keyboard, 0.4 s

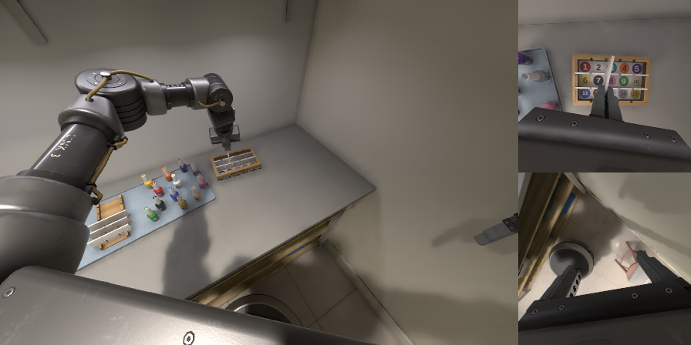R 565 390 140, 0 100 0, 98 0 -18, 110. L -138 485 587, -7 94 33, 98 0 20, 3. Base. Head 10 48. Camera 619, 0 74 67, 100 0 0

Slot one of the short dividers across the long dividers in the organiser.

L> d59 f23 w37 q8 x3
